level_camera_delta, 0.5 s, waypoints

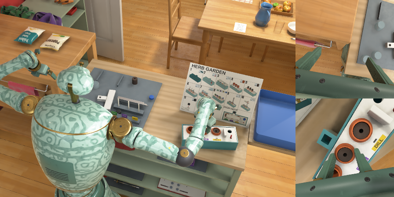R 332 1295 1044, 12 99 11, 67 0 -74, 46. L -567 1164 1315, 14 90 42, 95 0 -31, 110. Base. Camera 1391, 1 72 70, 100 -2 0

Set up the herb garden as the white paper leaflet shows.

R493482507500500500504 L500500500 B500500500
